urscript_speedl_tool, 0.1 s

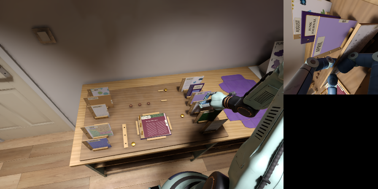R 363 626 462, -30 70 65, -7 66 -75, 21, tips 0 14 132, 16 13 107, -16 13 107. Base. Head -9 52. Camera 764, 0 78 62, 100 0 0

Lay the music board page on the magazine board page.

speedl(in_tool([-0.020, -0.063, -0.041, 0.60, 0.07, -0.02]), a=5)
rq_move(201)
set_thumb([0.000, 0.000, 0.000])
set_index([0.000, 0.000, 0.000])
set_middle([0.000, 0.000, 0.000])
set_base([0.000, 0.000, 0.00])
set_head([0.00, 0.00])
